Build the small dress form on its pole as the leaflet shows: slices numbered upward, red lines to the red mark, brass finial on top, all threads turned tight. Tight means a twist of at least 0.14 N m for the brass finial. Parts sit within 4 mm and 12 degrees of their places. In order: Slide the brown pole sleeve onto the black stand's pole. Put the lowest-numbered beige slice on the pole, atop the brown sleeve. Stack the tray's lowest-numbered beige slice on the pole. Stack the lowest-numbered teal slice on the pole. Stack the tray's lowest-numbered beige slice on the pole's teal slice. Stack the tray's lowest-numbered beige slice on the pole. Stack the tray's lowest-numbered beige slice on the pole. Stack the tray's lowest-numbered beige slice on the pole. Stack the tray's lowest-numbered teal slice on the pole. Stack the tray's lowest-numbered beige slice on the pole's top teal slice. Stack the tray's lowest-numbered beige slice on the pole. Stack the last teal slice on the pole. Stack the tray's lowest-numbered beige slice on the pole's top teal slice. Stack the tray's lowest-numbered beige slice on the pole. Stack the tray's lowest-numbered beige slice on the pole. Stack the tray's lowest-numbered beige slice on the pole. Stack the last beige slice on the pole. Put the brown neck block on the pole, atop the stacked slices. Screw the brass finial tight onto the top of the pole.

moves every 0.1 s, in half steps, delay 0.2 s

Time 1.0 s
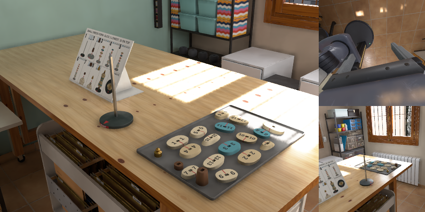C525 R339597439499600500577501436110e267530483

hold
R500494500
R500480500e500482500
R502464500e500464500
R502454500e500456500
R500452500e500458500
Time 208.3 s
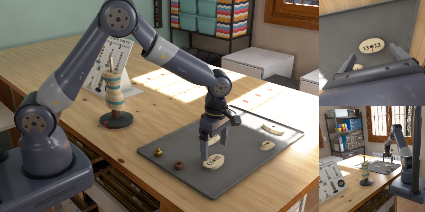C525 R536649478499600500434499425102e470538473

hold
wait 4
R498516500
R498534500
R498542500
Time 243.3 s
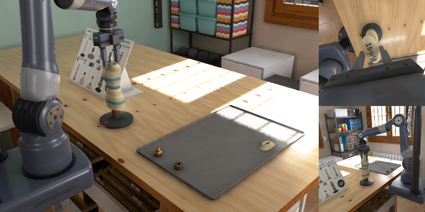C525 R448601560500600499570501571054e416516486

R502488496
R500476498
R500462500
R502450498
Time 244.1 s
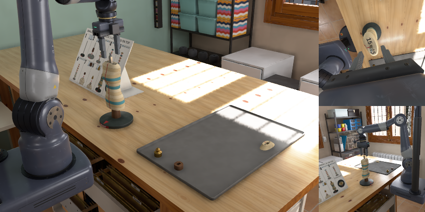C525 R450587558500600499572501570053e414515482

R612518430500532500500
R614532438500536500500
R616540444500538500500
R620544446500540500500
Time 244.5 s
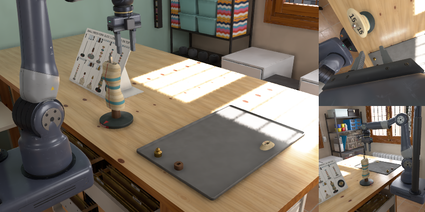C525 R471586545499600500585501553046e419515481

R620546450500542498500
R618548452500544498500
R620550454506546500500
R620550456512546500500
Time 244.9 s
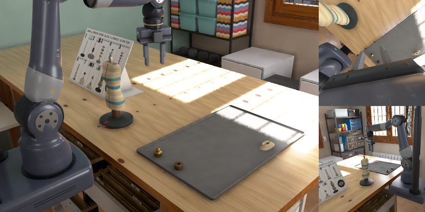C525 R496596534499600500597501525046e433519485

R619550458516546499500
R619552460518546497500
R619554462522546495500
R619556460524546493500
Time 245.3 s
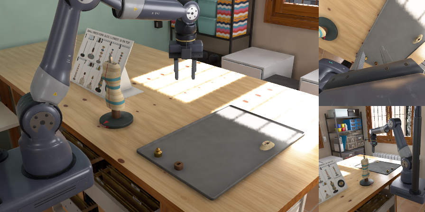C525 R526608523500599512599502486046e450526485

R617558462526544489500
R617560462527544485500
R617564462529544483500
R613566464529540481500
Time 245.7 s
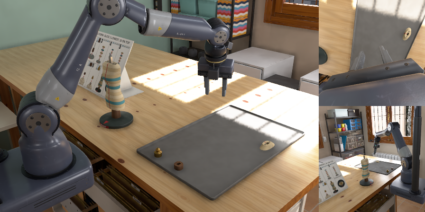C525 R548619516511596527591501458046e466536481

R609572464527538479500
R603574465523536479500
R587568469519530481500
R565558476515522482500
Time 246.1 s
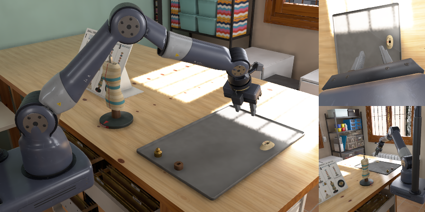C525 R573634508533586538574501433046e479549476

R541544485508514486500
R524532491504508492500
R512518494504506496500
R504512498502504496500
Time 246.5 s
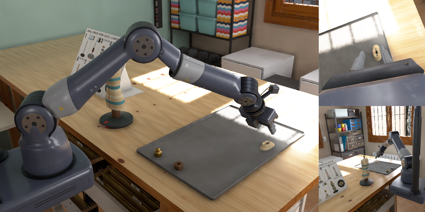C525 R586646504547579540564501423046e485558474

hold
hold
hold
hold
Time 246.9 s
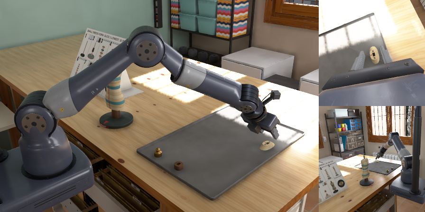C525 R587649503549577540563500422046e486559474

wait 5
R496498500
hold
hold
R498496500
hold
R498500500
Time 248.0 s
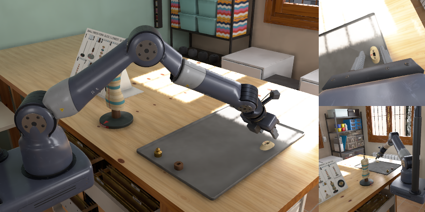C525 R587648503549577540563500422046e486558474

R498516500
R498532500
R498538498
R498536498
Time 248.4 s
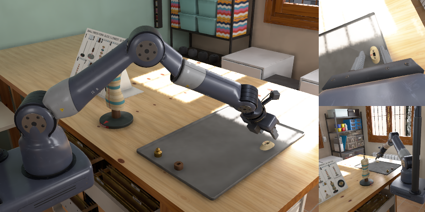C525 R587651503549577540563500422046e487560474

R498526500
R498516500500500500483
hold
hold
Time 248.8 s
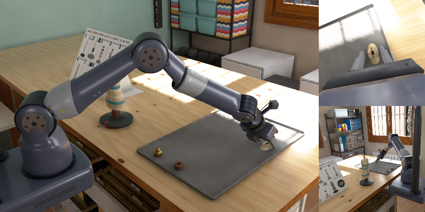C525 R587658503549577540563500422045e489564474

hold
hold
R498488500500500500496
R498476500
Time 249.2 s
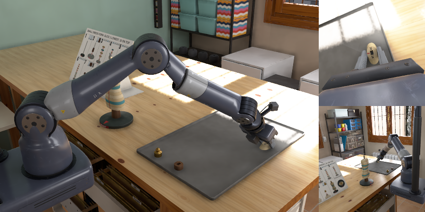C525 R587659503549577540563500422032e489564474

R498462500
R494454500
R472446509500494500500
R445442522500486500500
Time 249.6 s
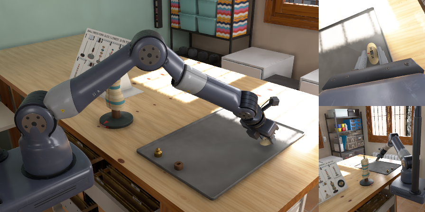C525 R586650504549577540563500422032e487560474

R419438535500478500500
R401432541500470500500
R392430544500466500500
R392436546500464502500
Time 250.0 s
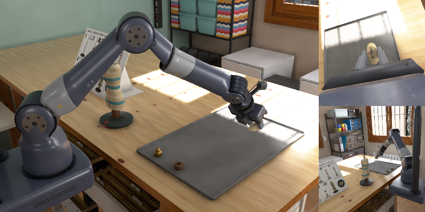C525 R571638510543577547574500433032e476544475

R392438546500460502500
R390438544502458502500
R390438544502456502500
R390440544500456500500
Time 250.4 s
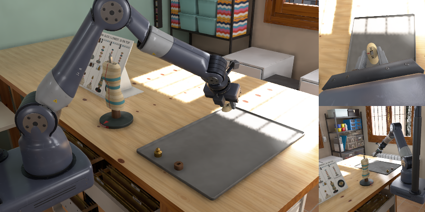C525 R544622521525577559592501460032e461531476

R386440546500454500500
R386442546500454502500
R386442544500452502500
R386442544500452502500
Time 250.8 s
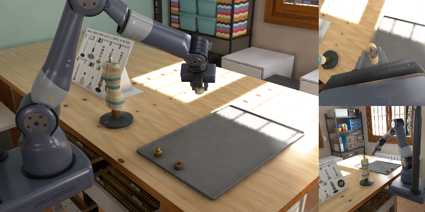C525 R523611530507577563599500488032e447523477

R386444544500454502500
R386444544500454500500
R386444544500454500500
R388444544500456502500
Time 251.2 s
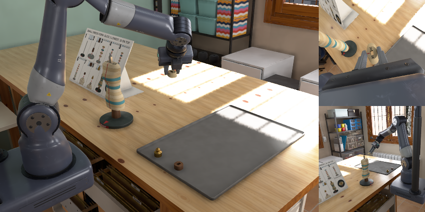C525 R495597541483577561596500527032e434518477

R388446544502458502500
R386446546502460502500
R386452546500464502500
R386460546500466500500
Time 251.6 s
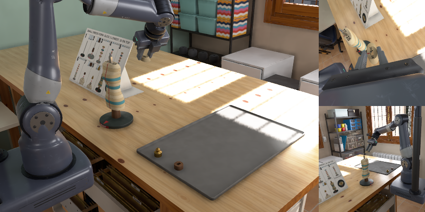C525 R474587550467577555586501552032e424515477

R401476541500472500500
R421494533500480502500
R445504522502486502500
R466508513502492500500
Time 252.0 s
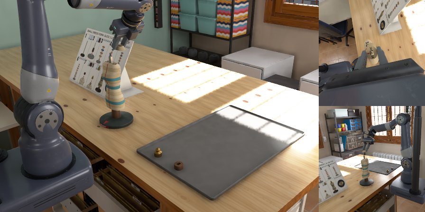C525 R452582559456577546573501568032e417514477

R482508507500496500500
R490506504
hold
hold
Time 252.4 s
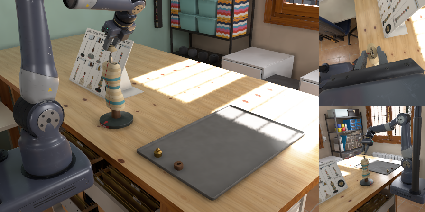C525 R447584561454577544570501571032e417514477

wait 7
R502500498
hold
hold
hold
R500502498
R500506496
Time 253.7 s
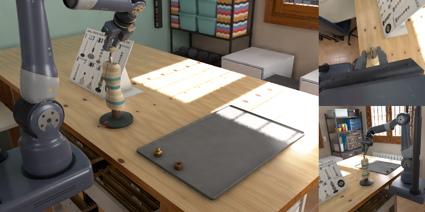C525 R447584561454577545570501571032e417514477

R500508496
R500510498
R500512498
R500512498
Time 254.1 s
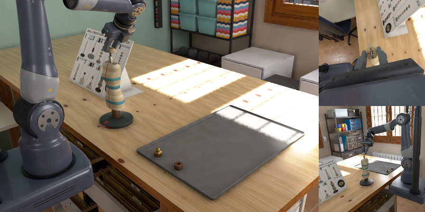C525 R447586561454577545570501571032e417514477

R500510498
R500510498
R500510498
R500510498
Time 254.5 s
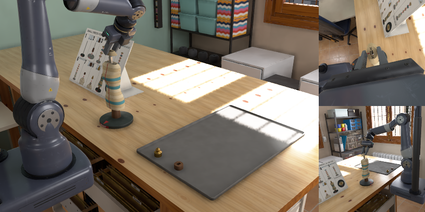C525 R447588561454577545570501571032e418514478

R500510498
R500510498
R500510498
R500510498
